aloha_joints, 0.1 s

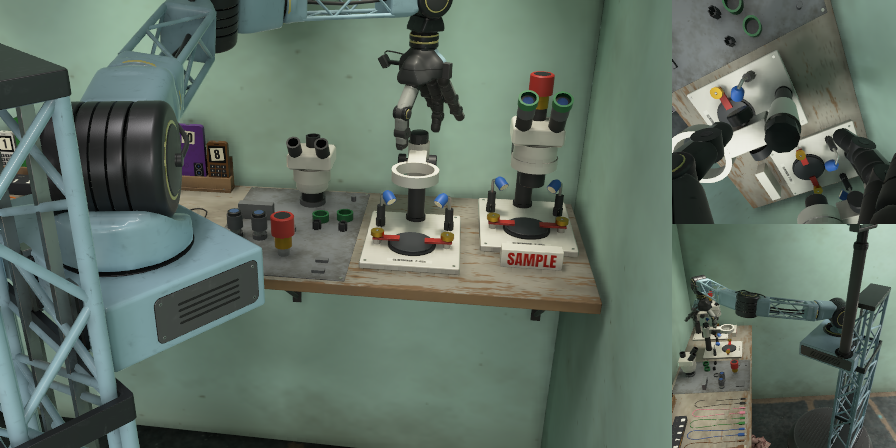R joints -48 80 -83 67 -102 -88 152, 871 234 217, -1 0 -100, 98 18 -1, 115, tips 0 -70 176, 30 125 157, 0 68 179, -30 121 161. Torso joints 604. Base. Camera -305 -753 717, 62 66 -43, 73 -69 -1
[-0.839, 1.393, -1.449, 1.171, -1.785, -1.534, 2.646, 0.75, 0.000, -0.070, 0.176, 0.030, 0.125, 0.157, 0.000, 0.068, 0.179, -0.030, 0.121, 0.161, 0.604, 0.000, 0.000, 0.000]

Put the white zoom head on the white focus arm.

[-0.838, 1.390, -1.450, 1.170, -1.787, -1.537, 2.647, 0.76, 0.000, -0.071, 0.176, 0.030, 0.125, 0.157, 0.000, 0.068, 0.178, -0.030, 0.124, 0.158, 0.604, 0.000, 0.000, 0.000]
